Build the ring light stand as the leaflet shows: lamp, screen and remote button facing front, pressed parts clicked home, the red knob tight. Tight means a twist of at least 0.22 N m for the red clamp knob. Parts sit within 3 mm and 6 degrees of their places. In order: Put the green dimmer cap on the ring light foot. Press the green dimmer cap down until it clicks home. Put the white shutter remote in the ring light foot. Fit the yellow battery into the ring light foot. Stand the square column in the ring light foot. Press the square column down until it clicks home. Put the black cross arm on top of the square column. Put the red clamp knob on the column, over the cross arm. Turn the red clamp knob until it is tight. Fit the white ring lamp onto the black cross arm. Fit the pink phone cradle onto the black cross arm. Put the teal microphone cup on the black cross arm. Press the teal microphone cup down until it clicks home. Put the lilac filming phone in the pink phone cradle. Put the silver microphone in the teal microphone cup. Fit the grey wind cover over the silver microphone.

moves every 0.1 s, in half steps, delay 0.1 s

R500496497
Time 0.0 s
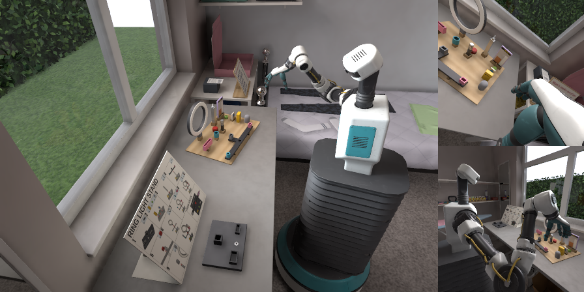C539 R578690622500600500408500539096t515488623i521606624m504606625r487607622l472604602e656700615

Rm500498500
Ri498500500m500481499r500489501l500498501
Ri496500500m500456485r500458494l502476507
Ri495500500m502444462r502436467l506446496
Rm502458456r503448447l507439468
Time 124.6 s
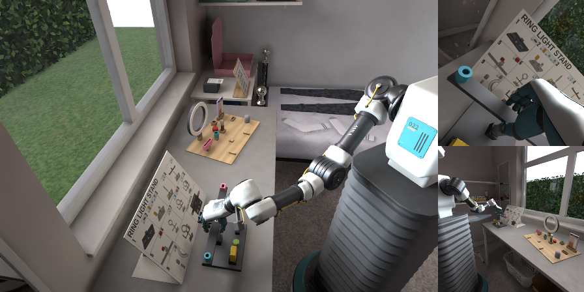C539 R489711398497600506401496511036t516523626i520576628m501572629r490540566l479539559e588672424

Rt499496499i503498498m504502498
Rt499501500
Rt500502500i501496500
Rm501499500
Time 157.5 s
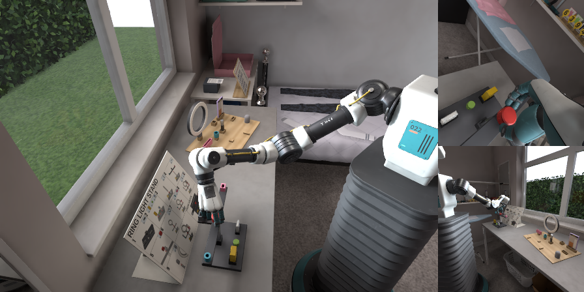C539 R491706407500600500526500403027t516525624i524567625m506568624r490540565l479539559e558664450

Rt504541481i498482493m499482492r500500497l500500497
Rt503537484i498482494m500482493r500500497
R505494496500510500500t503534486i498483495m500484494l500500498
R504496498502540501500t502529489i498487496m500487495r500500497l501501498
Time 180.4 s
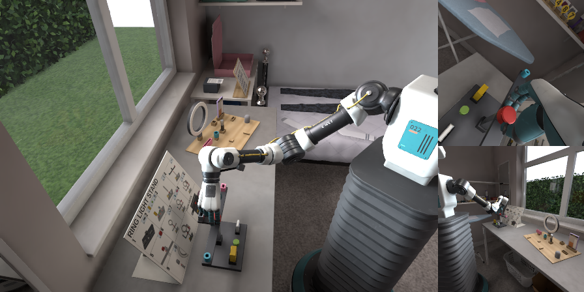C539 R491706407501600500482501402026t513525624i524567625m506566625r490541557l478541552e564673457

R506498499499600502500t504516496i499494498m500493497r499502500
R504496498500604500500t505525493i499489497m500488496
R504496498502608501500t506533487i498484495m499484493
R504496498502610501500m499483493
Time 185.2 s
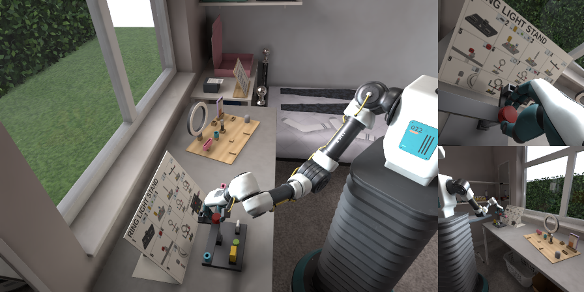C539 R491707407500600499414501551025t515527624i524567625m505569625r490540560l479540554e581683432

Rm500488495l500501498
Rt501523492r500501498l500501498
Rt501525491i499488497m500487495r500501498
R504494501500504500500t502531488i498485496m500484494l500501499
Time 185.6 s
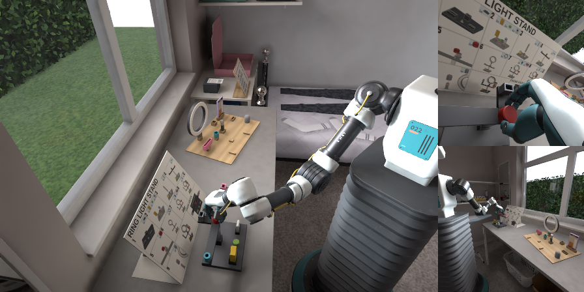C539 R491707407500600500421500562025t515527624i524567625m506568625r490541557l478541552e580681428

R504494501500522500500t503534486i498483495m500482493r499501499
R503494502500544500500t503532487i497484495m500483493r499502499
R503494502500554500500t502530488i497485495m500484493
R504494501500552500500t502527490i498487496m499486494
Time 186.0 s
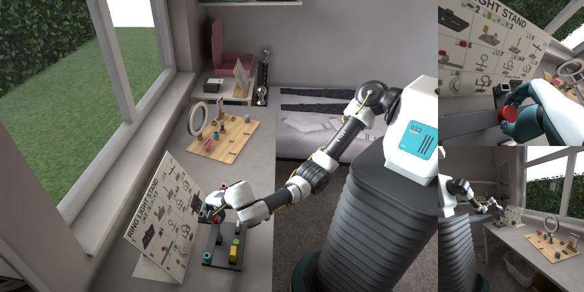C539 R491707407500600500437500577025t515528624i524567625m506568625r490543556l478542551e578677425

R504494501500534500500t502524491i498489496m499487495
Rt502522493i498490497m499488496
Rt502520494i498491498m500489496
R506494502
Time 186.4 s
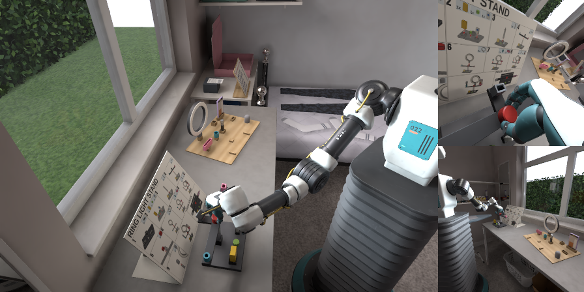C539 R491707407500600500453500588025t514527624i524567625m506569625r490543556l478542551e574671421

R506494502498504499500
R506496502498524499500t502520494i498491497
R504496501501544498500
R504496501501554498500t502521493
R507494500500552500500t503524492i498490497m499488495
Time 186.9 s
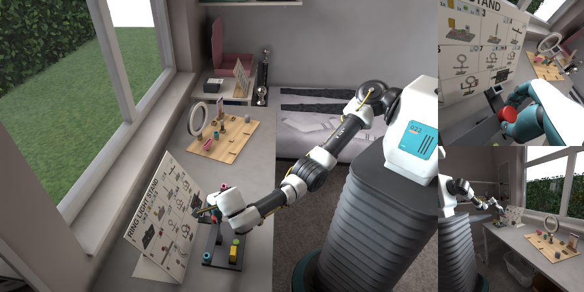C539 R491707407500600500468500595025t514527624i524566625m507568625r490543556l478542551e571666419

R509494501498534499500t505526491i498489497m499486495
R509494501498514499500t506528490i498488496m499485494
R509494501t507528490
hold
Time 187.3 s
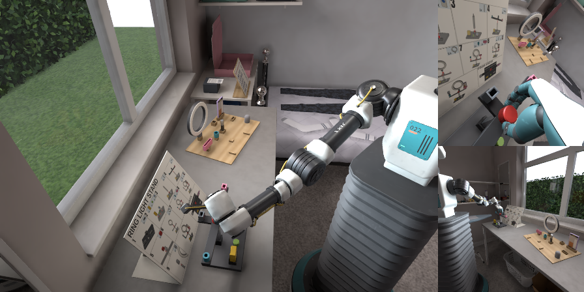C539 R490707407500600500493500600025t512527624i524566625m506569625r490543556l478542551e567655415

R509494501500498500500t506521493i498491497m499489496
R507494500498484499500t502507498i499497499m500496499
R507494500498468499500t499499500i500501500m500501500
R507494500500450500500t499497500i500503500m500503500
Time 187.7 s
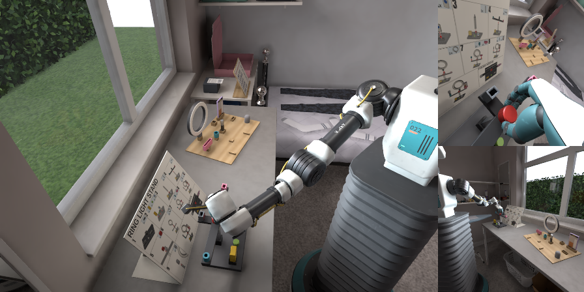C539 R491707407500600500488500599025t513527624i525567625m506569625r490543556l478542551e568658416

R507496500500434500500t498497500i500503500m500504500
R504498501500422500500
R502498501500412500500m501500500
R500498500500404500500m500499500
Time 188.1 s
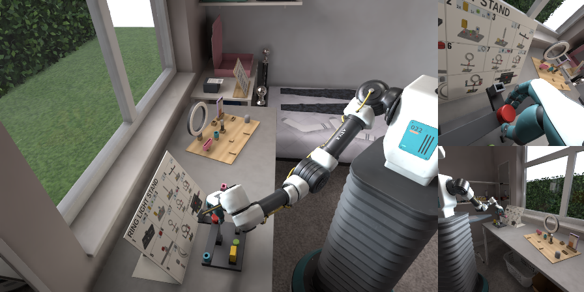C539 R491706407500600500446500584033t512524624i525571625m506573625r490543556l478542551e576674422

R503498500500400500500t500499500r500499501l500500501
R503496500499414502500t502499500i499500500r500498504l501498503
R503494500499454502500r500499503l500499503
Rt502500500i499501500r500498506l501498505
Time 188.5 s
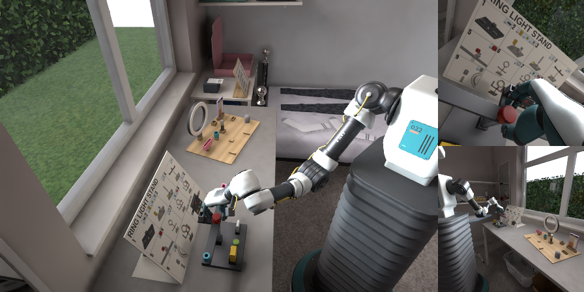C539 R491707407500600500405500530033t512523624i525570625m506572625r490542557l478541552e582685435

Rl500500503
Rt501500500r500499505l500500503
Rr500500502l500500502
Rr500500502
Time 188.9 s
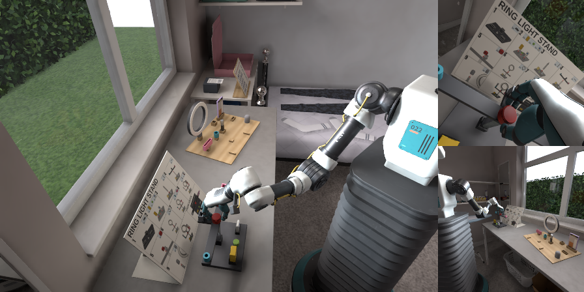C539 R491706407500600500403500524034t514522624i524571625m506572625r490540563l478540557e582686436

R505496504r500500502
Rl501500501
hold
hold
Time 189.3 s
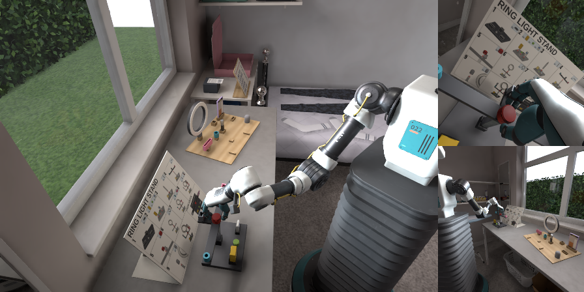C539 R491706408500600500403500524034t514522624i524571625m506572625r490540566l478540558e582686437

Rt501504500i500497500m500495500l500499501
hold
Ri500496501m500495500
Rt500503500i500499500m500497499
Rt502522493i499490497m500488495r500500498l501500498
Rt504539483i498481494m499480491r500500497
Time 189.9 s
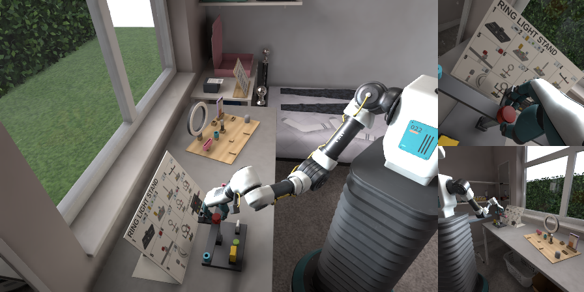C539 R491706408500600500403500524029t515525624i524569626m506569626r490540566l478539560e582686437

R504496498500514500500t506545477i497478492m499477489l501501497
R503496500500550500500t504536484i497482494m499481492r500500497l501501497
R503496500500580500500t504531488i497484495m499482493r500500497
R503496500501592498500l500500498
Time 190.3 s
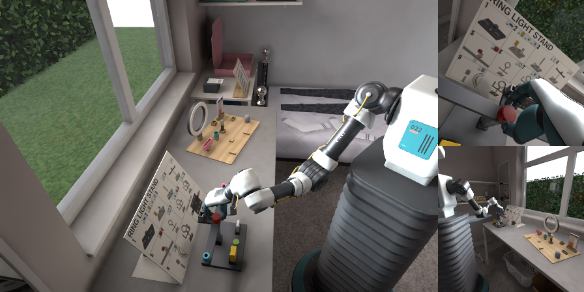C539 R491707407500600500408500539024t512528624i524567625m507568625r490540563l479540556e582684433

R503496502501580498500t509529489i497486496m499483493r500500497l500500498
R506496505500546500500t512527491i498488497m499484494l500500498
R509494504500516500500t515523493i498491498m499486495r500501497l500501498
Rt516519495i498494499m499488496l500501498
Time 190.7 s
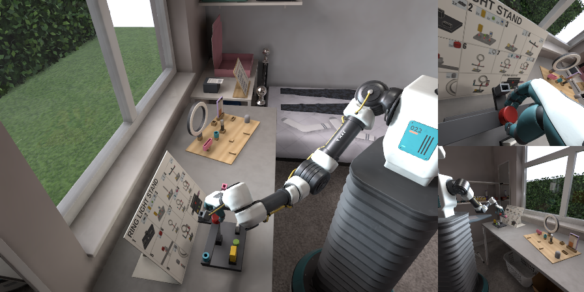C539 R491707407499600500440500580023t506528623i525565625m506569626r490540559l479540553e577675423

Rt516515496i497495498m499490496r500501498l500501498
R506496502501498498500t509509498i498497499m500494498r500500499l500500499
R503496500500492500500t499502499i500498499m500499500r500500501l500499501
R501494498500488500500t495499500i501499500m501504501
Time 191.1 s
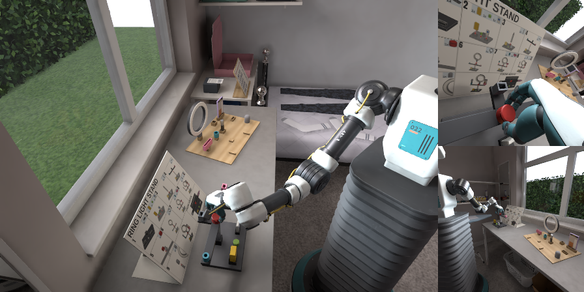C539 R492707408500600500440500580025t512528624i524569625m506567625r490541557l478541552e577676424

Rt496497500i501501500m500506501r500500501
R501488498t498491500i500506500m500509500r500499502l500500501
R503474500t503492500i499507499m500506499r500499504l501500502
R500462507500498500500t505495501i499504500m500502500
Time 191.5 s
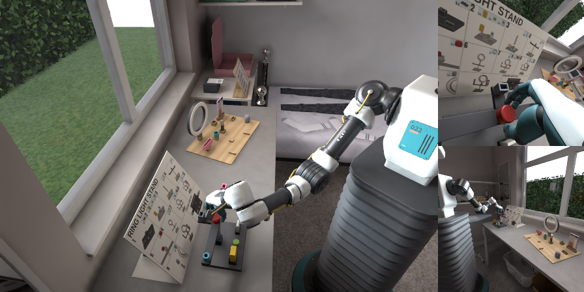C539 R491706407500600500436500577033t508524624i526571625m506573626r490540559l478540553e577676424

R493458527500494500500t506499501i499501500m500499500r500500504l501498503
R484456550500490500500r500501504l501498503
R477458572500486500500i499499500
R470458587500482500500r500500502l500500502
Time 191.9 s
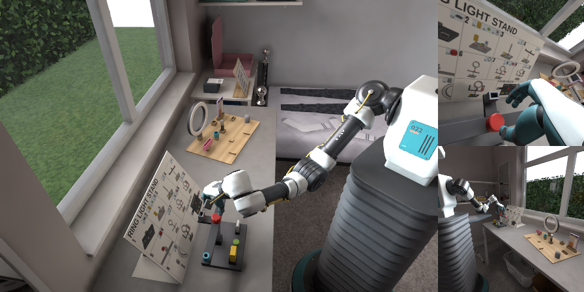C539 R489698413500600500433500574041t514519625i524575625m506575626r490540564l479538556e574676428

R467460594500482500500r500500501
R468462593500482500500t501500500
R466462591500482500500l500501501
R465464593500482500500
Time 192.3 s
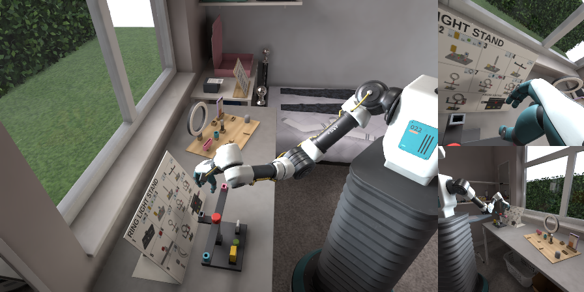C539 R482690432500600500424500564040t514519625i524574625m506575626r490540566l479538558e568676444

R464466595500482500500
R462468594499480502500l500500501
R461470595499480502500
R464472595502482501500
